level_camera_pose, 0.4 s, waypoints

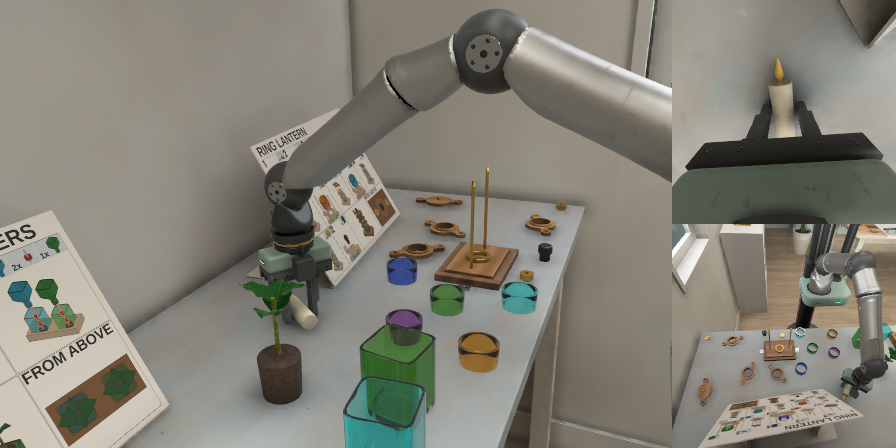R -88 476 872, 0 100 0, 89 0 45, 37. Base. Camera 489, -2 34 94, 100 6 0
R478619468500600500589500545037 B500500500

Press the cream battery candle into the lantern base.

R478619468500600500589500545000
